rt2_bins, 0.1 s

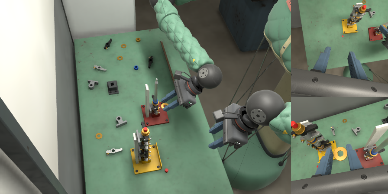R 650 119 1025, 72 -4 -70, -6 -100 0, 31. L 574 371 1190, 40 -15 -90, -34 -94 1, 40. Base. Camera 856 728 1981, -12 -56 -82, -98 20 0

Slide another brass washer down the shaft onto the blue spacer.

0 129 110 137 128 128 130 200 128 128 128 128 128 128 163 128 128 128
